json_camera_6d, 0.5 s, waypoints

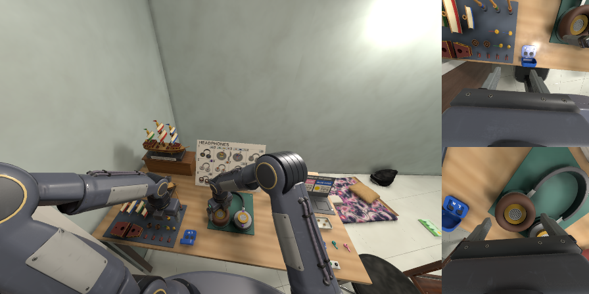R -4 325 750, 0 78 63, 80 -38 47, 108. L -212 294 607, 1 78 63, 99 7 -10, 63. Base. Camera 808, 0 -78 -63
{"right": {"position": [-0.004, 0.325, 0.750], "rotation": [-0.604, -0.501, 0.619, 0.797, -0.380, 0.470], "gripper": 0.108}, "left": {"position": [-0.212, 0.294, 0.607], "rotation": [0.119, -0.628, 0.769, 0.993, 0.071, -0.096], "gripper": 0.063}, "base": [0.000, 0.000, 0.000]}

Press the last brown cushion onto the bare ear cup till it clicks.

{"right": {"position": [-0.003, 0.325, 0.750], "rotation": [-0.612, -0.498, 0.615, 0.791, -0.385, 0.475], "gripper": 0.108}, "left": {"position": [-0.212, 0.294, 0.606], "rotation": [0.119, -0.628, 0.769, 0.993, 0.070, -0.096], "gripper": 0.063}, "base": [0.041, -0.037, -0.001]}
